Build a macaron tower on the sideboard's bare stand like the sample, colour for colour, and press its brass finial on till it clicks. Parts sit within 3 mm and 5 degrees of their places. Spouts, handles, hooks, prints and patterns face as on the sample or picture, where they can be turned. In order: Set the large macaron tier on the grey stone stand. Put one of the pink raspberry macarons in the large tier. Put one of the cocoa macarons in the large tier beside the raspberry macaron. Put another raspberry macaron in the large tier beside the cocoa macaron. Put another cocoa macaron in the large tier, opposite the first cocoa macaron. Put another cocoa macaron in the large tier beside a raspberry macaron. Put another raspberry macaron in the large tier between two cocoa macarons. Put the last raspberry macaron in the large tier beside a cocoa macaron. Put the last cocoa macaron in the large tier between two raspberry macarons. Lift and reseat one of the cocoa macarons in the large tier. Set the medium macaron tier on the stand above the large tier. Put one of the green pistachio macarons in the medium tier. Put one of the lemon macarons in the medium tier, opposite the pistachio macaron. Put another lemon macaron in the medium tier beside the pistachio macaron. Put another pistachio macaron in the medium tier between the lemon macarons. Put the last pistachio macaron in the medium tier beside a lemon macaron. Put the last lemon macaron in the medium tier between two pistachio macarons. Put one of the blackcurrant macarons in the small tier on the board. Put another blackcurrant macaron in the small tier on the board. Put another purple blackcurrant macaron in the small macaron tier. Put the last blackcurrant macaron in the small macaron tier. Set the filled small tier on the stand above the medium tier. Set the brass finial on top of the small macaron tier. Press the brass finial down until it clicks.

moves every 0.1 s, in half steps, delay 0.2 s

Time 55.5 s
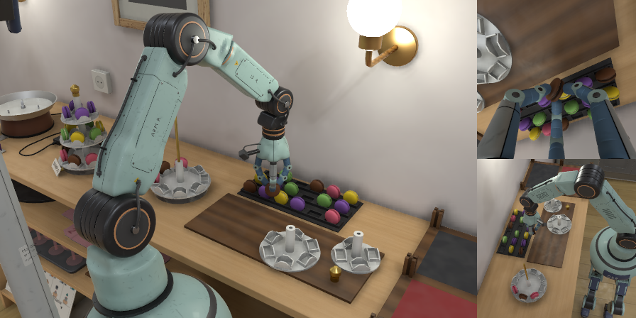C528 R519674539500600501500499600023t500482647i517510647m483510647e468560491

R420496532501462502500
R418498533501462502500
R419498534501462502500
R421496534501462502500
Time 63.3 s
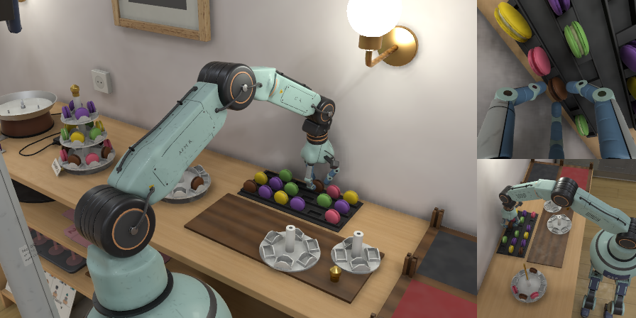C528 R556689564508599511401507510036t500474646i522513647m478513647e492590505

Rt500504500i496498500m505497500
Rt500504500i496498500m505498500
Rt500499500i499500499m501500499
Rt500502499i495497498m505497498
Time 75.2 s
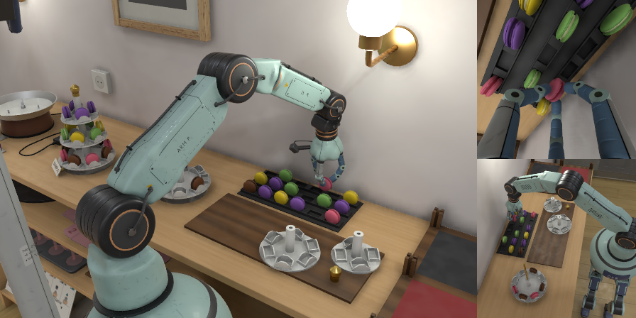C528 R558680554507599512548486587024t500481646i519511647m483509647e493583499

R397476496498482501500
R395480497499482503500
R397486496499484503500
R398490498498484501500
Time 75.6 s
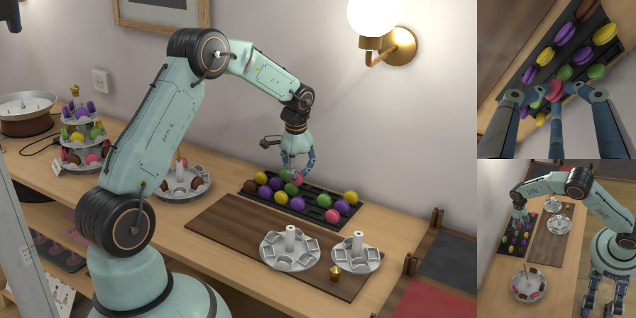C528 R536674553505599512536487592024t500481646i519511647m483509647e478569496

R397492500498484501500
R395494501499484503500
R396496499499484503500
R396494499500482500500
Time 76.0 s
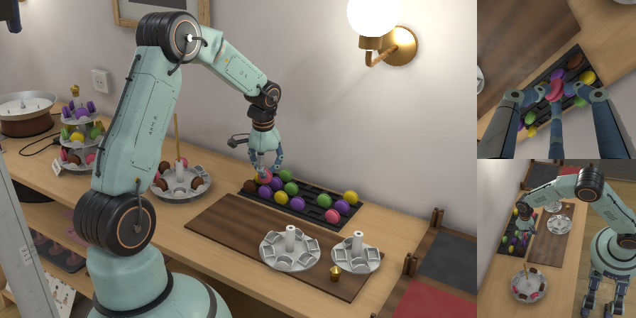C528 R513672552504599512525487596024t500481646i519511647m483509647e464560493

R394494499500482500500
R396496499499484503500
R395496497499484503500
R398496498498484501500
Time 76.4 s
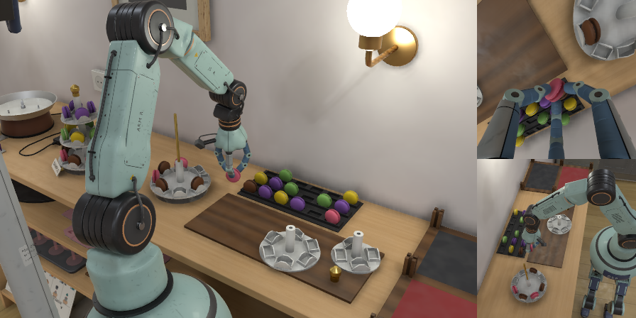C528 R490671552502599512512487598024t500481646i519511647m483509647e452554489

R397500500498482501500
R401506505499484503500
R411510512499486503500
R431510513499488503500
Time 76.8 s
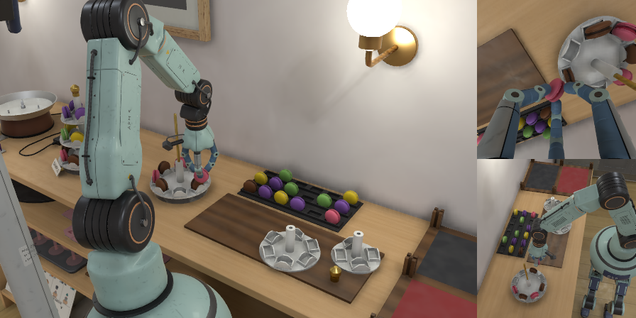C528 R467671551501599512500488599024t500481646i519511647m483509647e441551485

R454508510501492502500i496497498m504497498
R476506506501496502500
hold
R500500500
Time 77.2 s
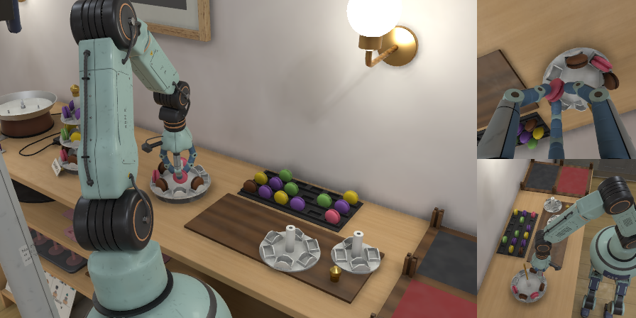C528 R454673553499599512492488599024t500481646i519511647m483509647e436551485

hold
hold
hold
hold
hold
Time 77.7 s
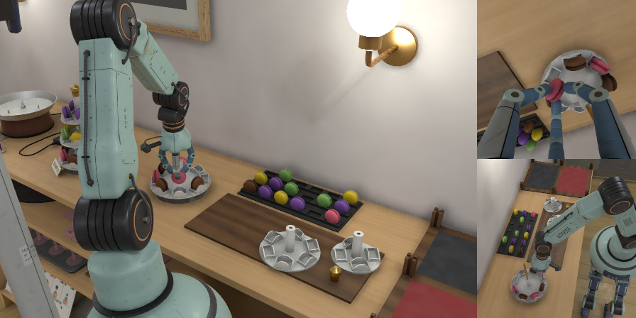C528 R454673553499599512492488599024t500481646i519510647m483509647e435551485

R502500499
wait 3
R498510501499500498500
R498522501497500499500
R498532501
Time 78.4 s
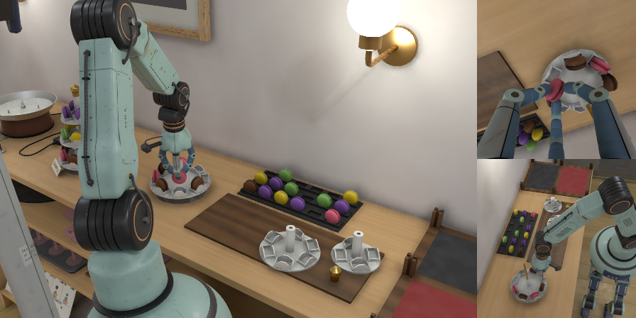C528 R454673553499599512492488599024t500481646i519510647m483509647e435551485

R498536501
R500534500
R500524500
R500514500i495500498m503496498
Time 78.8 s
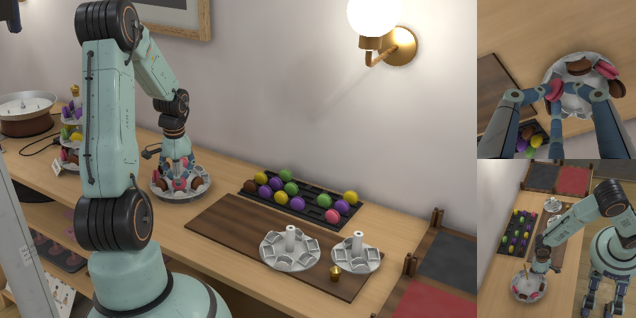C528 R453679553499599510492490599024t500481646i519510647m483509647e436554490

hold
R500502500
Ri498499500
hold
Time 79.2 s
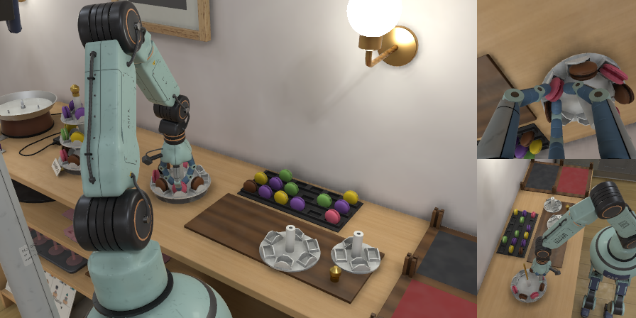C528 R454682553499599510492490599023t500481647i518511646m484509646e436555492

hold
Rt500502499i500499499m501498499
R500500500t500501500i500500499m500500501
Rt500498500i502501500m498501500
Rt500497500i503502500m497501500
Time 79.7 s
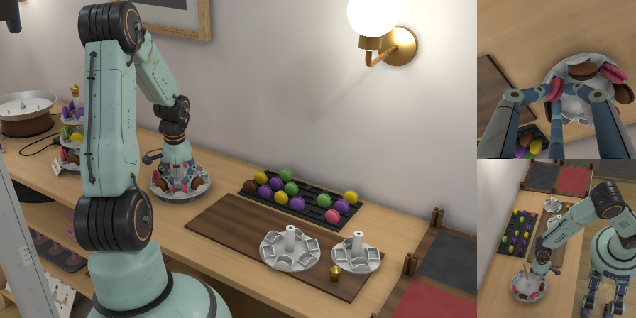C528 R454682553499599510492490599023t500481647i518511646m484510646e436555492

hold
Ri500501500m498501500
Rt500498500i499500500m498501500
Ri500499500
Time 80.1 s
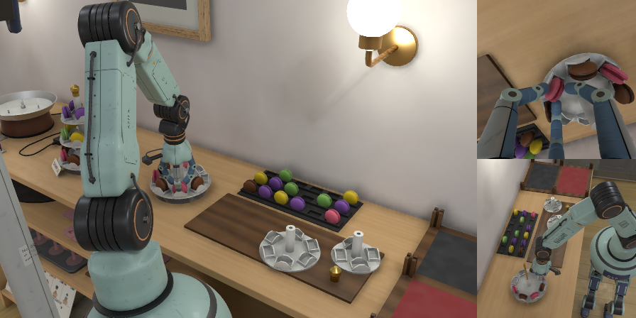C528 R454683553499599510492490599029t500478647i520512646m481511646e436555492

R500492500
R500480500i501500501
R506472499500502500500
R516472497500506500500
R538478492497512499500
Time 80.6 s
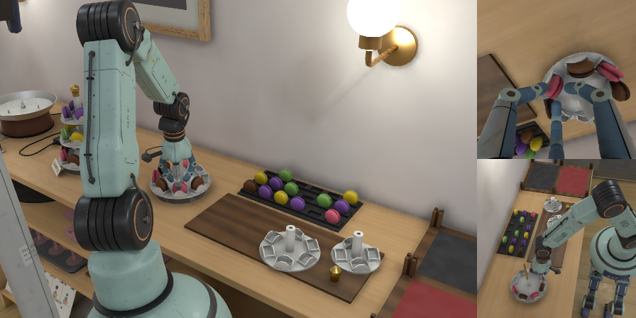C528 R454679553499599510493489599031t500476647i521512647m480512646e436553490

R568484485497516499500
R590492477498520501500
R602500474498522501500
R606504472496522500500
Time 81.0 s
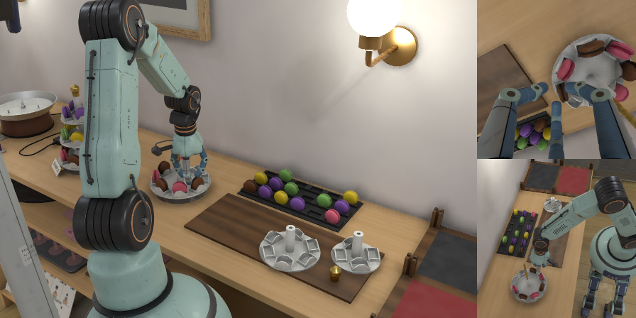C528 R465675551500600509502491600031t500476647i521512647m480512646e439552488

R607506469496522500500
R609506469497524499500
R610504470497524499500
R608504471496524500500
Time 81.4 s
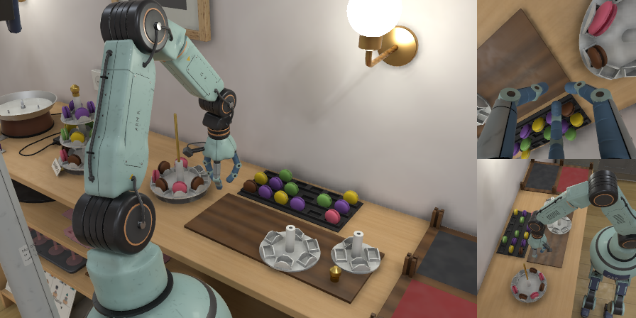C528 R488676545500600507519493598031t500476647i521512647m480512646e449554489

R607506469496524500500
R607506469497524499500
R605506470497522499500
R607508469497522499500
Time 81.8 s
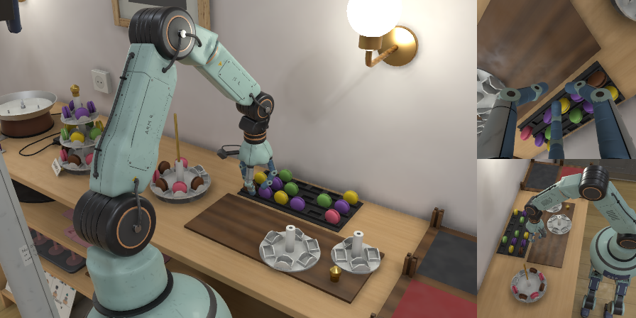C528 R512677538500600505537496593031t500476647i521512647m480512646e462557490

R610510470497524499500
R607508469496524500500
R605508470496522500500
R603508471498522501500
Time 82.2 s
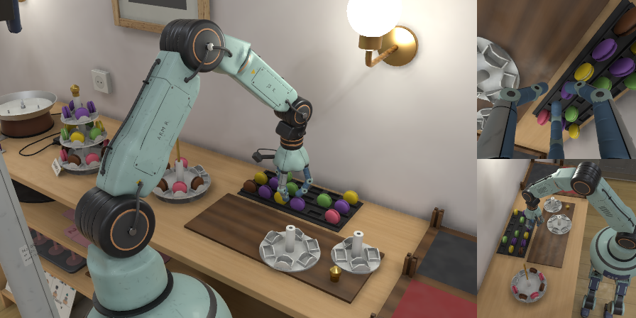C528 R535679532500600502552498585031t500476647i521512647m480512646e476563490

R597508472498522501500
R576508479497516499500
R551506486499512498500
R527502492
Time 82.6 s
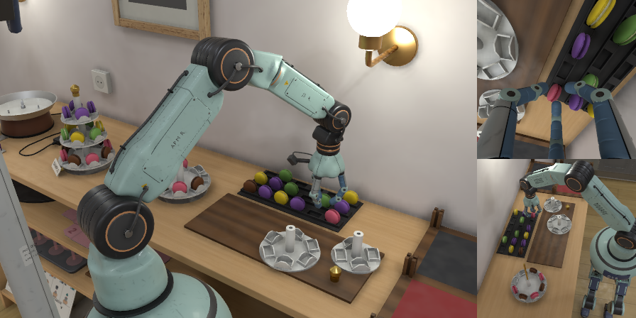C528 R557681526499600500566500576031t500476647i521512647m480512646e491572489

R510500498
hold
hold
R500500500
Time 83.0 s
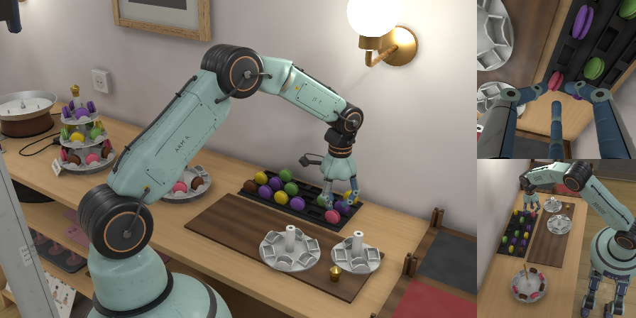C528 R562681524500600500568500573031t500476647i521512647m480512646e496576488

R500502500t500497500i503501500m497502500
R500508500
R500514500i502501500
R500524500
R500532500
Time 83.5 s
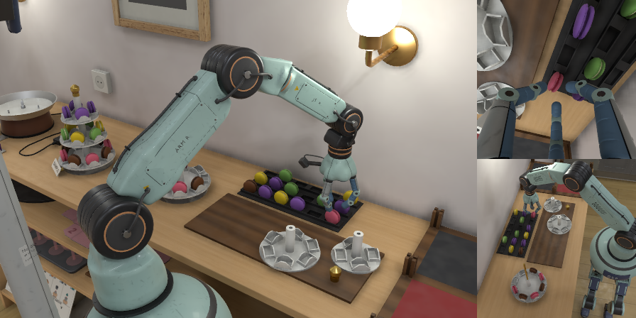C528 R562682524500600500568500573036t500474647i523513647m478513646e496576488

R500528500
R500520500
hold
R498502501
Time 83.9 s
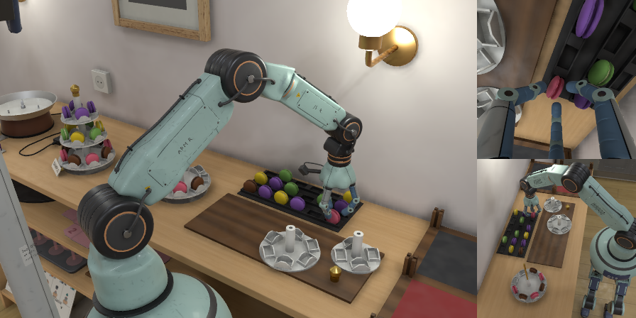C528 R562688524500600500568500573037t500473647i523513647m477513646e497578489

hold
hold
Rt500505500i495497500m504498500
hold
Rt500505500i495497500m504498500
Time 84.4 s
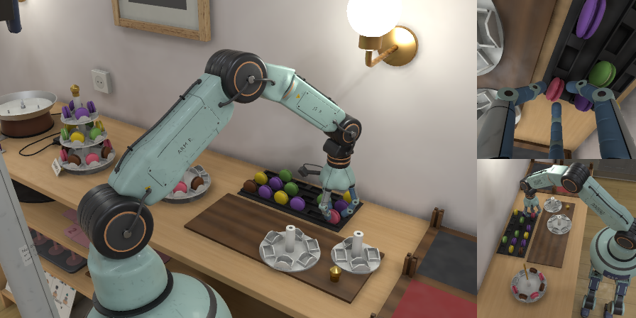C528 R562689524500600500568500573037t500473647i523513647m477513646e498579490

Rt500505500i495497500m504497500
Rt500505500i495497500m504497500
Rt500505500i497498500m504497500
Rt500502499i497498498m502499499
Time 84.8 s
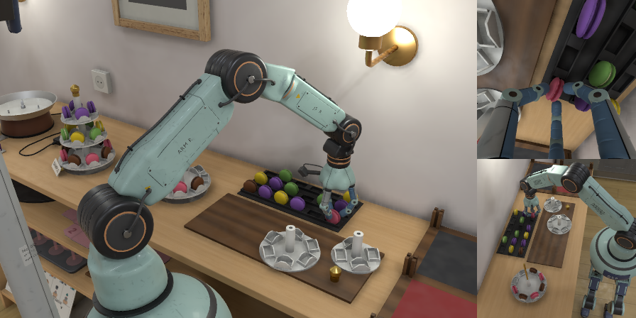C528 R562689524500600500568500573026t500479647i518510647m481511647e498579490

Rt500504498i494496497m504498498
R500500500
R500490500
R498476501500502500500
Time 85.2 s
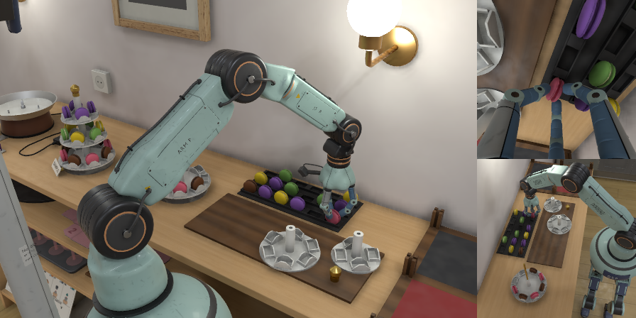C528 R562689524500600500568500573023t500481647i516510647m483510647e498579490

R492468501500504500500
R481468506500508500500
R455468516500512500500
R430468525500514500500
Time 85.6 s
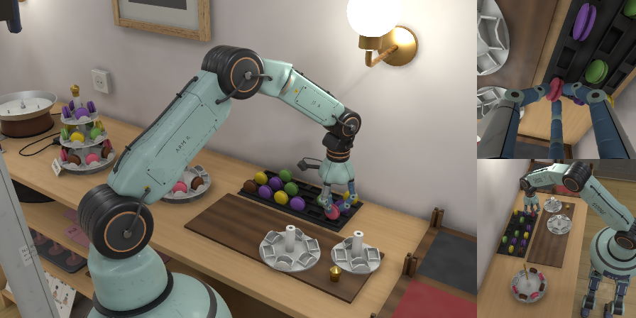C528 R560683525500600500571500571023t500481647i516510647m483510647e495575489

R414468532500518500500
R409472537500520500500
R407478542500522500500
R407484546502520499500
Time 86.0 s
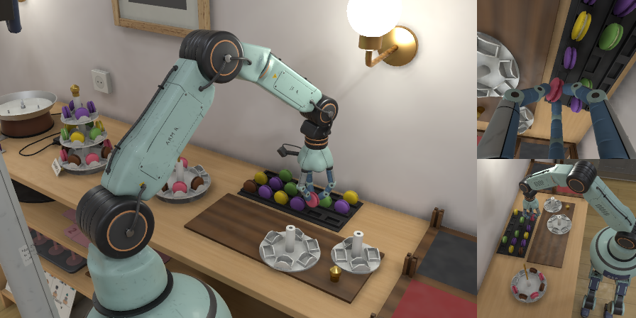C528 R543676531501600500579499561023t500481647i516510647m483510647e482566490

R408490550503520501500
R408496555501522502500
R411498556500520500500
R412498557500520500500
